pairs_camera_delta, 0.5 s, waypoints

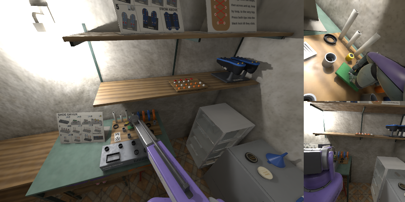R -215 263 1084, 0 80 60, -45 -54 71, 0, tips 15 41 122, 24 56 121, 6 55 123, -8 28 65, -17 31 57. Base. Camera 922, 0 -80 -60

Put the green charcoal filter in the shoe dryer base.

position x=+1 y=+0 z=-18 rotation rx=+0.4 ry=+0.8 rz=+0.6 thumb thumb_x=+1 thumb_y=+9 thumb_z=-4 index index_x=-1 index_y=-4 index_z=-1 middle middle_x=+0 middle_y=-4 middle_z=-3 ring ring_x=+0 ring_y=+0 ring_z=-1 little little_x=+0 little_y=+0 little_z=+1 | base forward=+0 left=+0 turn_left=+0.0
